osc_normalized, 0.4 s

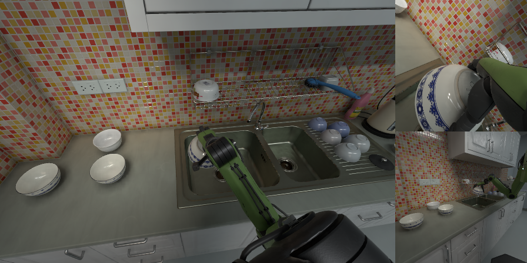R 492 -287 192, 21 -28 -94, 96 -10 24, 96, tips 15 -19 118, 22 123 113, 4 123 114, -13 118 115. Base. Head -29 43. Camera 124 -40 702, 64 -35 -68, -48 -88 0

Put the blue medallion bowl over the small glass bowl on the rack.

[0.207, -0.201, 0.445, -0.067, -0.199, -0.104, -1.00, 0.000, 0.000, 0.000, 0.000, 0.000, 0.000, 0.000, 0.000, 0.000, 0.000, 0.000, 0.000, 0.000, 0.000, 0.000, 0.000, 0.000]
